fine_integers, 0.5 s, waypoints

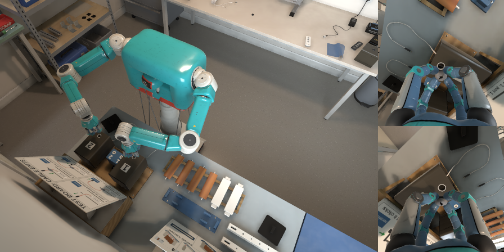R 467 -162 231, 0 0 -100, -18 98 0, 18, tips 0 -15 122, 16 0 122, 0 16 122, -16 0 123. L 463 97 225, -1 0 -100, 28 96 0, 19, tips 0 15 122, 16 0 122, 0 -17 122, -18 0 122. Base. Camera 772 596 1337, -46 -26 -85, -51 86 2
46674,-16243,23135,-2868,31238,-19,1802,0,-1510,12235,1584,0,12211,0,1633,12241,-1569,0,12263,46252,9691,22541,-4438,-31017,-57,1919,0,1536,12202,1557,0,12166,0,-1723,12187,-1767,0,12179,0,0,0

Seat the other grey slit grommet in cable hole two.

46672,-16259,23134,-2863,31238,-20,325,0,-1301,12125,1284,-200,12045,-100,1041,11961,-963,-200,11944,46486,9322,20742,-4440,-31015,-58,460,0,1011,11943,1163,200,11982,100,-923,11810,-1061,200,11889,0,0,0
